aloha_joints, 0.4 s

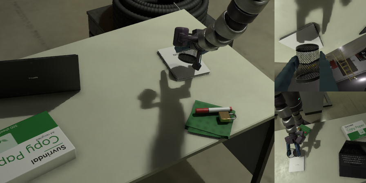R joints 17 24 28 22 -11 -10 1, 544 -521 111, 49 -56 -66, 85 46 24, 85. Torso joints 314. Camera 373 873 1127, 18 -72 -67, -97 -26 2
[0.298, 0.412, 0.487, 0.383, -0.188, -0.182, 0.025, 0.73, 0.314]

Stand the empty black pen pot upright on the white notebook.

[0.285, 0.492, 0.416, 0.342, -0.245, -0.242, 0.068, 0.65, 0.314]
